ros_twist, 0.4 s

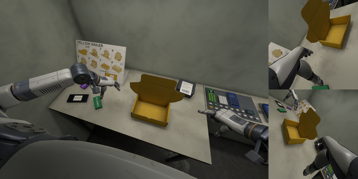R 399 -252 1051, 18 18 -97, 68 68 26, 72, tips 15 -12 123, 15 105 124, 7 44 74, -10 40 66, -22 39 59. L 430 277 1020, -5 3 -100, -82 57 6, 96, tips 15 12 123, 21 -106 124, 4 -106 126, -13 -106 121, -28 -103 103. Head 18 52. Camera 121 23 1532, 58 19 -79, 31 -95 0

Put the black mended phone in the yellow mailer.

right_twist: {linear: {x: 0.000, y: 0.000, z: 0.000}, angular: {x: 0.00, y: 0.00, z: 0.00}}
right_gripper: {position: 0.071}
right_thumb: {thumb_x: 0.000, thumb_y: 0.000, thumb_z: 0.000}
right_index: {index_x: 0.000, index_y: 0.000, index_z: 0.000}
right_middle: {middle_x: 0.000, middle_y: 0.000, middle_z: 0.000}
right_ring: {ring_x: 0.000, ring_y: 0.000, ring_z: 0.000}
right_little: {little_x: 0.000, little_y: 0.000, little_z: 0.000}
left_twist: {linear: {x: -0.020, y: 0.215, z: -0.044}, angular: {x: 0.00, y: -0.05, z: 0.71}}
left_gripper: {position: 0.094}
left_thumb: {thumb_x: -0.002, thumb_y: -0.008, thumb_z: 0.004}
left_index: {index_x: -0.001, index_y: 0.010, index_z: 0.003}
left_middle: {middle_x: 0.000, middle_y: 0.010, middle_z: 0.000}
left_ring: {ring_x: -0.001, ring_y: 0.008, ring_z: -0.001}
left_little: {little_x: 0.000, little_y: 0.005, little_z: 0.005}
head: {pan: 0.00, tilt: 0.00}
